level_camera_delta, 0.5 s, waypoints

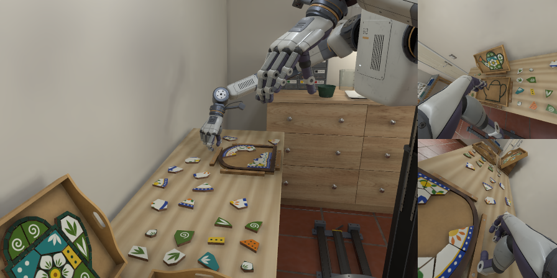R 11 506 1313, 0 100 0, -42 0 -91, 28, tips 16 17 107, 16 77 107, 6 44 74, -10 40 66, -22 39 59. L 147 135 649, 0 100 0, 91 0 42, 96, tips 15 12 123, 21 -106 124, 4 -106 125, -13 -107 122, -28 -104 102. Base. Camera 1338, -1 33 94, 100 3 0

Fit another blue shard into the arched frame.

R500500499500501500499t500500500i500500500m500500500r500500500l500500500 L500501499500500500500 B540646500
